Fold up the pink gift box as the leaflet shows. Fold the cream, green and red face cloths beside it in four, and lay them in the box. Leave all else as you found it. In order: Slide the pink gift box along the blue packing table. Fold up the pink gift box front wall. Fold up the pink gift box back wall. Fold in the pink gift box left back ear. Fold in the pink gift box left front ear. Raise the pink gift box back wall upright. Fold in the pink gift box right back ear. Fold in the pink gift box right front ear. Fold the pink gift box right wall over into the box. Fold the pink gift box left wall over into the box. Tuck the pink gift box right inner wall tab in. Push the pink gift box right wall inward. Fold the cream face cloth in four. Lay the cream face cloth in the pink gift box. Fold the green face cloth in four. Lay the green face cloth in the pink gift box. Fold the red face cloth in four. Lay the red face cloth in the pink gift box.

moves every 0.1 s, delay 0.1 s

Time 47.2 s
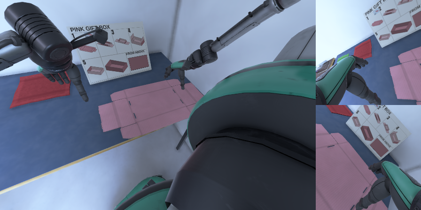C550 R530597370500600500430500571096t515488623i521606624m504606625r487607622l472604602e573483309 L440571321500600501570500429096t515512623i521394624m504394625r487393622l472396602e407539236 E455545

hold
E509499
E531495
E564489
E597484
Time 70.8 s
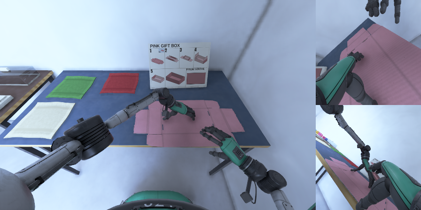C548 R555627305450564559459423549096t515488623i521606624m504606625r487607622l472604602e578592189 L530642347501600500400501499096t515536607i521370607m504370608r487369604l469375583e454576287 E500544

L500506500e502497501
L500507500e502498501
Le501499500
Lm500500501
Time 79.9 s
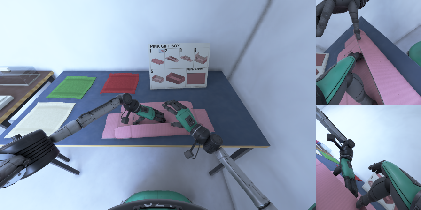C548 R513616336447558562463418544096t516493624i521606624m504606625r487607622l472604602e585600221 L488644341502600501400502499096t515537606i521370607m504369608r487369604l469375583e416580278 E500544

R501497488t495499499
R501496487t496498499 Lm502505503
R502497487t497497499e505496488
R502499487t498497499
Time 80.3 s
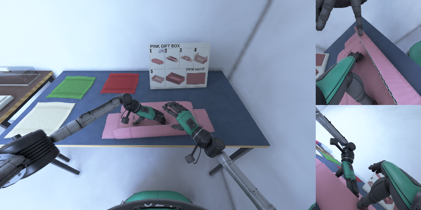C548 R513614330447558562463418544096t513492624i521606624m504606625r487607622l472604602e587599216 L488644341502600501400502499096t515537606i521370607m504369608r487369604l469375583e416580278 E500544

R503501487t498497499 Lm503505504
R502501487t499497499
R502500487
R502500487t500499499 Lt502499500
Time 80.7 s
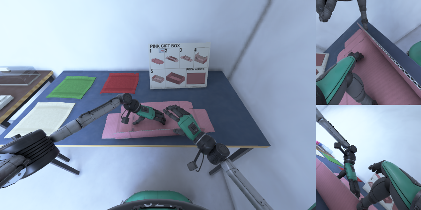C548 R514614324447558562463418544096t513488623i521606624m504606625r487607622l472604602e587597210 L488644341502600501400502499096t515537606i521370607m504369608r487369604l469375583e416579277 E500544

R501500491
hold
Rt501501500 Lm502506505
Rt500502501
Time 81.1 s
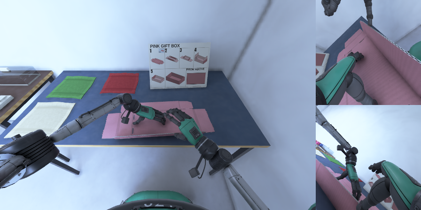C548 R515614321447557563463418544096t514487622i521606624m504606625r487607622l472604602e586597207 L488644341502600501400502499096t515536606i521370607m504369608r487369604l469375583e416580277 E500544

Rt500503501 Lt501500500
Rt501504502
Rt501505502 Lm502506504
Rt502505502 Lt501500500
L499504498
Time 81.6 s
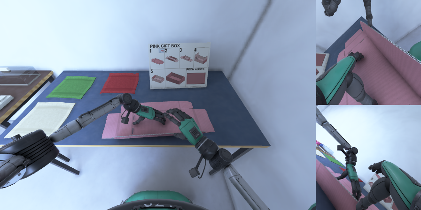C548 R515614321447558562463418544096t515489623i521606624m504606625r487607622l472604602e586596207 L488644341502600501400502499096t515537605i521370607m504370608r487369604l469375583e416580277 E500544

L498495499t501501500
Rt500502500 L499492506499499503500
R500500500 L500493517500495502500t499500500
Rt499500499 L501499519500494501500m499497497
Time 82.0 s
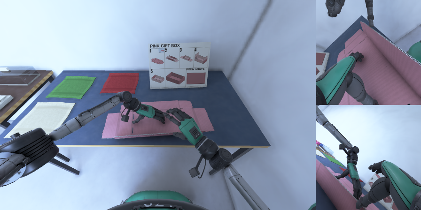C548 R515614321447558562463418544096t516492624i521606624m504606625r487607622l472604602e586596207 L488642344500600500400500496096t516537605i521370607m506375612r487369604l469375583e417578279 E500544

Rt499497499 L500505511m498495496
Rt499496499 L500509503t500500501
L500510500
L499509499
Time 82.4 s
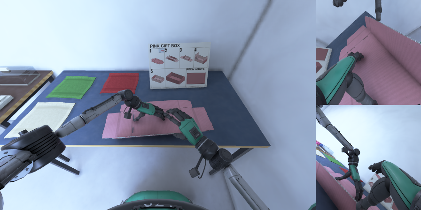C548 R515614321447557562463418544096t515488623i521606624m504606625r487607622l472604602e586596207 L488644347501600501400501493096t515537606i521370607m505370607r487369604l469375583e420579280 E500544

L500508498t499500500m499500501
L500507499m499500502
Lt499499500
Lm499502503
hold
